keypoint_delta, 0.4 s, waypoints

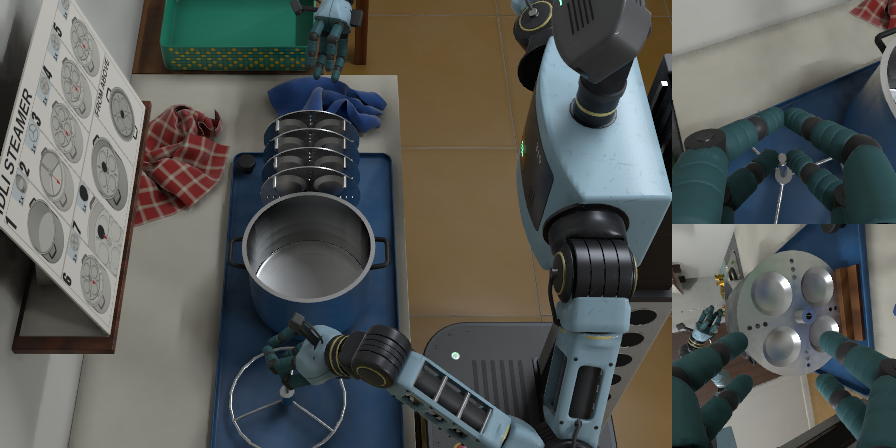R -20 1314 1283, -21 47 -86, 17 88 44, 50, tips 19 -33 131, 19 33 131, -19 33 131, -19 -33 131. L -84 1322 679, -68 64 34, 45 0 89, 0, tips 19 7 130, 19 -7 130, -19 -11 132, -19 9 132. Base. Camera 1503, 0 82 57, 100 0 0

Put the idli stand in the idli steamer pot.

R500500500500496498501504502t500500500i500500500m500500500r500500500 L502332513499500498500500498t500498499i500503499m500507497r500493497 B500500500
